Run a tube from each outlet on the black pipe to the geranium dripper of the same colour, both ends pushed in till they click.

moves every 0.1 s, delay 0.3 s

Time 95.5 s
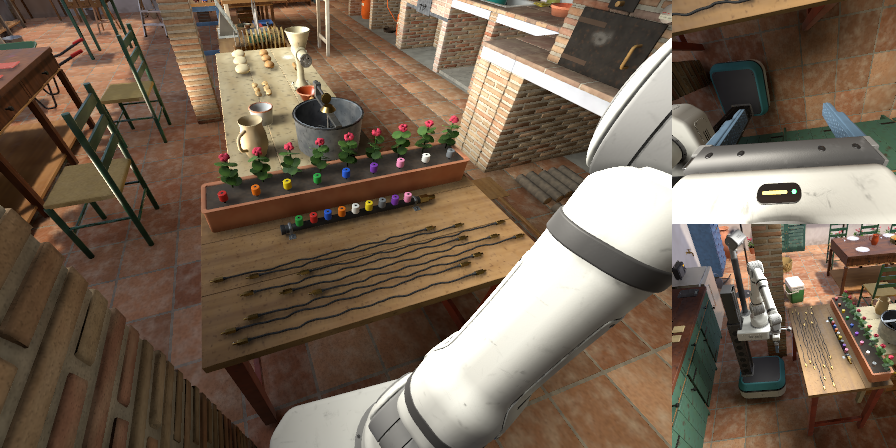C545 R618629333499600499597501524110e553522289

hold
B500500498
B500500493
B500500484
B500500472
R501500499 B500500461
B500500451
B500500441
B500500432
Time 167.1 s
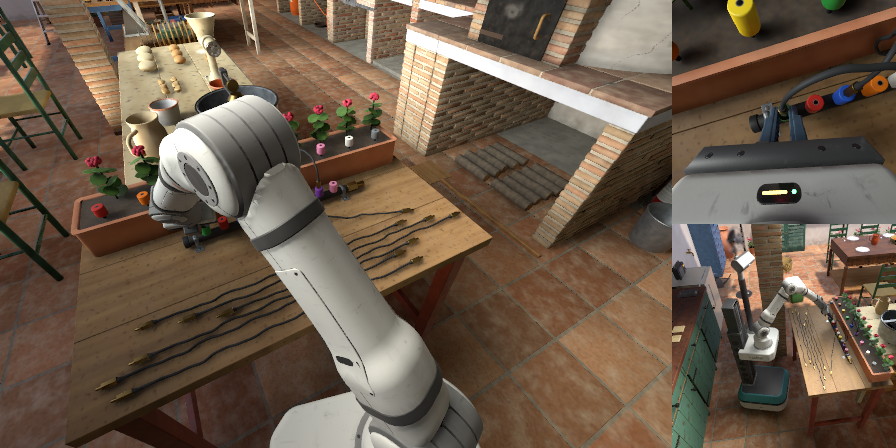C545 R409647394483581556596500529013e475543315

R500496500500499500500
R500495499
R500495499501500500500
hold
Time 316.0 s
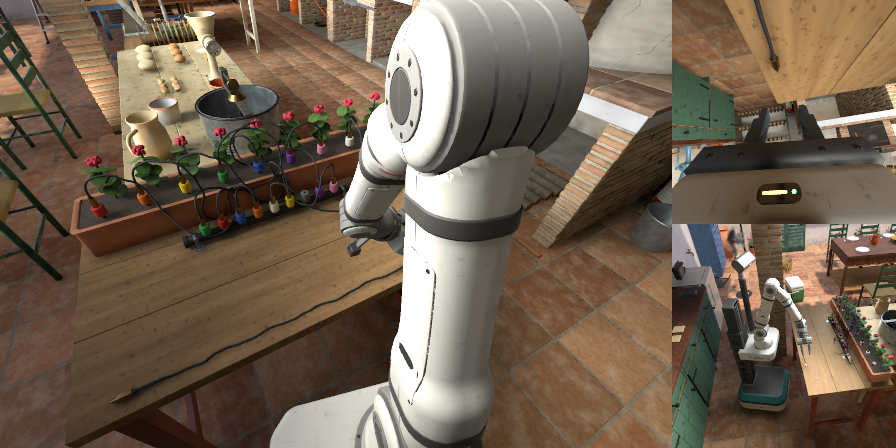C545 R550640373566565537455495589042e521522304

hold
hold
hold
hold
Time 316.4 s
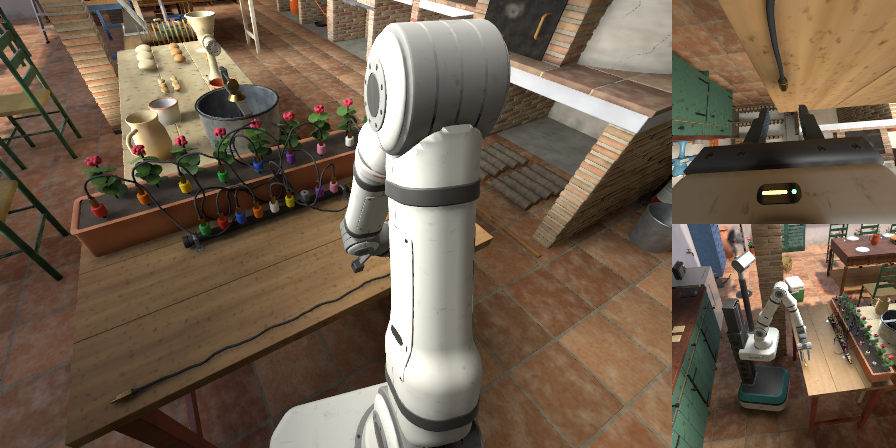C545 R551650372568564536454500589042e519527315

R502509502500500500485
R504519503
R504525504499500500500
R503524502
R502518501
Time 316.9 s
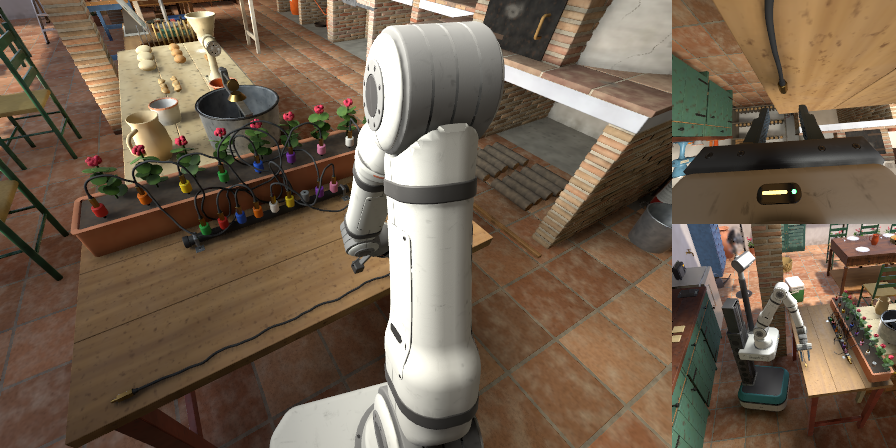C545 R552652373568564536454499589042e519528317

R501511500500500500473
R500505500
R500502500
hold
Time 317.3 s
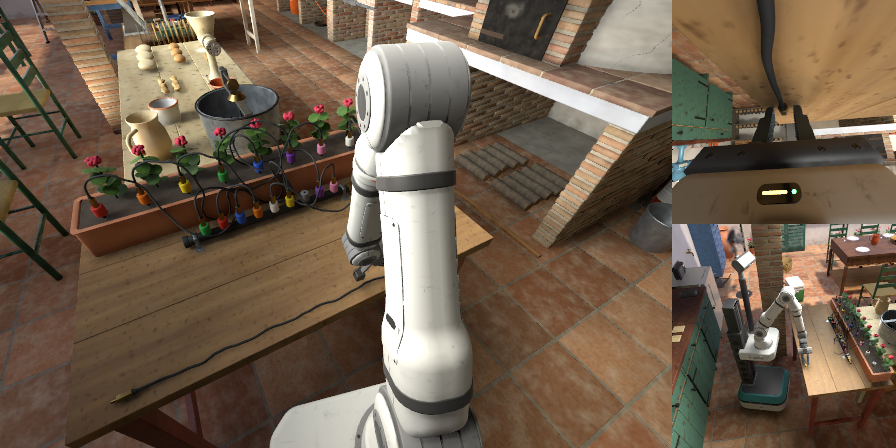C545 R553661374568564535454500589022e518534326

R500500502
R500492502
R500479501500500501500
R500461499502503504500
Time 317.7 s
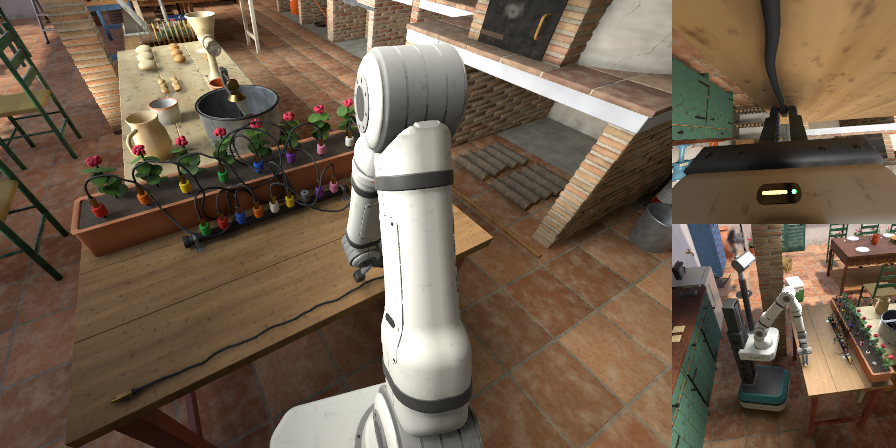C545 R553661374568564535454500589013e518534328

R500449499505507508500
R501444499507512513500
R501444500508515516500
R500445504509516518500
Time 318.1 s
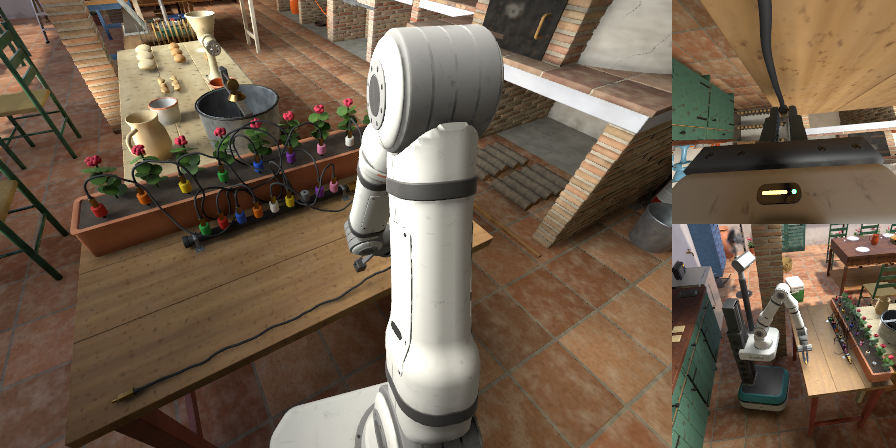C545 R553650374566566535456497590013e520529318

R499448510509516518500
R497456523509517518500
R495466537509517518500
R493476547509516518500
